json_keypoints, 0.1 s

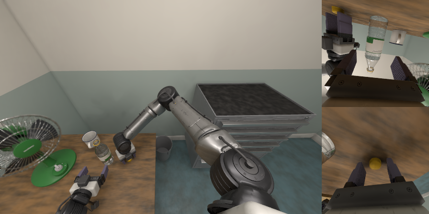R 473 -307 27, 0 0 -100, -56 -83 0, 55. L 554 -171 113, 37 -88 -31, 92 39 0, 88. Base. Camera 187 -80 685, 25 -73 -64, -95 -32 0
{"right": {"points": [473.7, -306.9, 146.7, 494.2, -275.6, 26.7, 452.4, -338.1, 26.8]}, "left": {"points": [509.2, -65.6, 150.0, 603.7, -149.4, 113.0, 504.4, -191.8, 113.2]}, "base": [0.0, 0.0, 0.000]}

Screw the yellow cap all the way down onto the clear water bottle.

{"right": {"points": [474.6, -306.6, 138.7, 484.0, -291.9, 18.7, 464.4, -321.1, 18.8]}, "left": {"points": [509.3, -65.8, 149.4, 603.8, -149.6, 112.5, 504.5, -192.1, 112.7]}, "base": [0.1, 0.0, 0.000]}
